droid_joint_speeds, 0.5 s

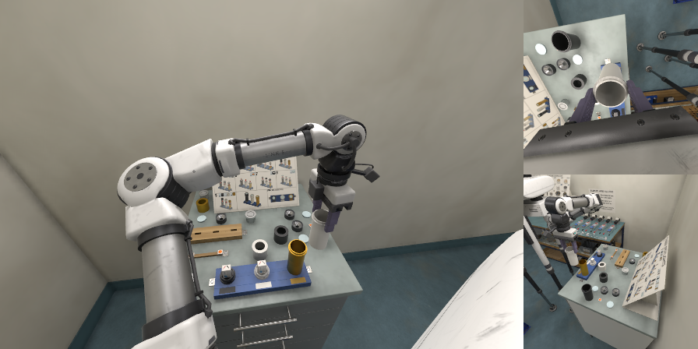R joints -5 113 70 111 -119 -99 -5, 462 -346 1155, 0 -1 -100, -96 29 0, 56. Torso joints 671. Base. Camera 248 -44 1486, 75 -42 -51, -49 -87 0

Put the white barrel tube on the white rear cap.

[-0.39, 0.02, -0.09, 0.15, -0.08, 0.01, -1.25, 0.58, -0.002, 0.000, 0.000, 0.000]
